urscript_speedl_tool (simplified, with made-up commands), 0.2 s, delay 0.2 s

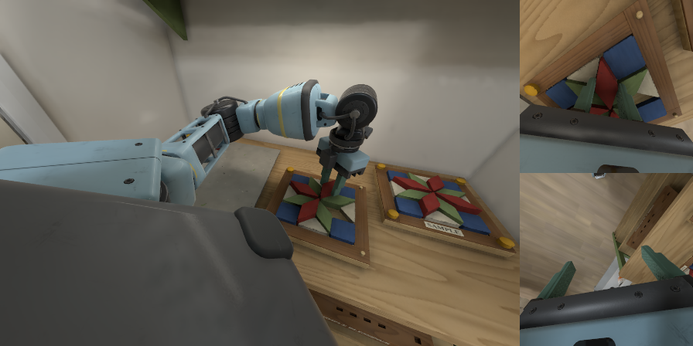R 292 138 -111, 0 100 0, -37 0 93, 110. L 187 324 348, 0 100 0, 37 0 -93, 35. Base. Head 68 39. Camera 1199, 0 63 78, 100 0 0

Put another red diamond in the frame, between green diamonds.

right: speedl(in_tool([0.000, 0.000, 0.000, 0.00, 0.00, 0.00]), a=5)
right: rq_move(0)
left: speedl(in_tool([0.000, 0.000, 0.000, 0.00, 0.00, 0.00]), a=5)
left: rq_move(255)
set_base([0.000, 0.000, 0.00])
set_head([0.00, 0.00])
